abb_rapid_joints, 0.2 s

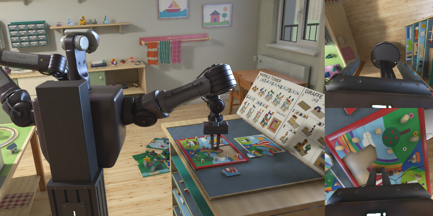R joints 28 118 -46 115 -66 16 102, 294 -518 39, 0 0 -100, 1 100 0, 14. L joints 162 43 -117 141 -65 51 -173, 283 138 205, 0 0 -100, 0 -100 0, 110. Torso joints 584. Base. Camera -983 -361 667, 95 6 -32, 5 -100 -4
T_ROB_R: MoveAbsJ [27.7,118.4,-45.6,115.2,-65.9,16.1,102.1], vmax, fine, tool0;
T_ROB_R: g_MoveTo 14.1;
T_ROB_L: MoveAbsJ [161.9,43.1,-116.8,141.3,-64.9,50.9,-172.5], vmax, fine, tool0;
T_ROB_L: g_MoveTo 110.0;
Set_torso [583.9];
Set_base [0.0,0.0,0.0];

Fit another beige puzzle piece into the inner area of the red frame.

T_ROB_R: MoveAbsJ [27.7,118.3,-45.7,115.4,-65.9,16.1,102.1], vmax, fine, tool0;
T_ROB_R: g_MoveTo 24.8;
